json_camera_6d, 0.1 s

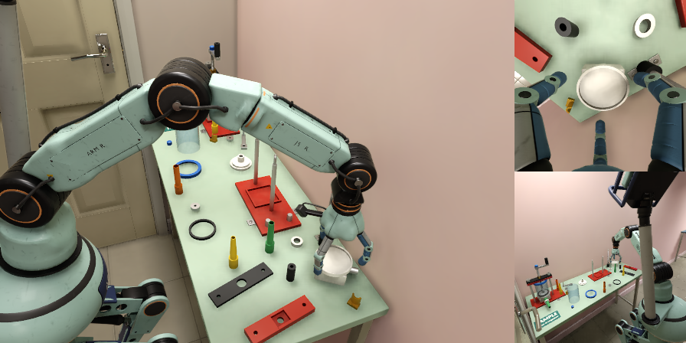R 181 193 869, -3 80 61, 71 -41 57, 108, tips 0 -62 147, 53 31 146, -54 31 146. Base. Camera 741, 3 -80 -60
{"arm": {"position": [0.181, 0.193, 0.869], "rotation": [-0.706, -0.444, 0.552, 0.708, -0.413, 0.573], "gripper": 0.108, "thumb": [0.000, -0.062, 0.147], "index": [0.053, 0.031, 0.146], "middle": [-0.054, 0.031, 0.146]}, "base": [0.000, 0.000, 0.000]}

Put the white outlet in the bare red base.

{"arm": {"position": [0.180, 0.201, 0.875], "rotation": [-0.706, -0.444, 0.551, 0.707, -0.413, 0.574], "gripper": 0.109, "thumb": [0.000, -0.062, 0.146], "index": [0.054, 0.031, 0.146], "middle": [-0.054, 0.032, 0.146]}, "base": [0.000, 0.000, 0.000]}
